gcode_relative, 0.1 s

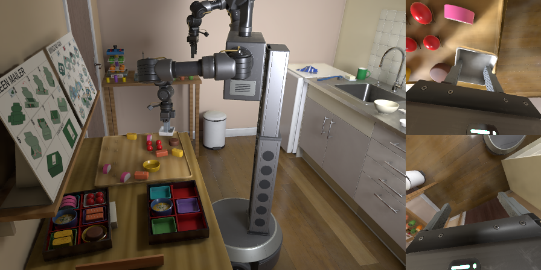R 365 -483 348, 0 0 -100, 0 100 0, 110. L 429 83 51, 0 0 -100, 3 -100 0, 50. Base. Camera 79 1567 753, 9 -90 -43, -99 -11 2

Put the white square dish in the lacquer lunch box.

T2 G91 G1 X-7.5 Y19.4 Z8.9 A0.0 B0.0 C0.2 S52.9
